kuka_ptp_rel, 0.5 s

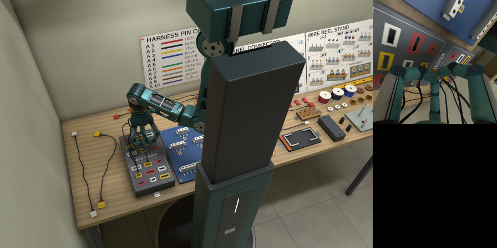R joints -48 -3 108 -9 -99 -130, 215 208 865, -49 1 -87, -87 6 49, 8, tips 0 -4 129, 12 7 137, -16 9 137. Torso joints 775. Base. Camera -611 385 1924, 61 -26 -75, -37 -93 2

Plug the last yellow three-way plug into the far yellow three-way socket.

PTP_REL {A1 -2.90, A2 1.50, A3 -6.26, A4 -0.20, A5 4.25, A6 3.61}
GRIP(0.4)
